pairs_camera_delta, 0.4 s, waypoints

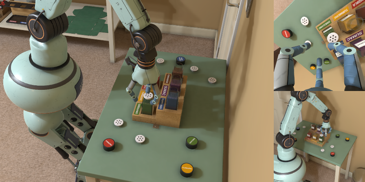R 31 20 1168, 0 74 67, 97 -17 19, 55, tips 0 -36 146, 30 18 146, -30 18 146. Base. Camera 954, 0 -74 -67

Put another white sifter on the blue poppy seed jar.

position x=-17 y=+128 z=+13 rotation rx=-0.2 ry=+0.0 rz=+0.1 grip=+2 thumb thumb_x=+0 thumb_y=-1 thumb_z=+0 index index_x=+0 index_y=+0 index_z=+1 middle middle_x=-1 middle_y=+1 middle_z=+0 | base forward=+0 left=+0 turn_left=+0.0
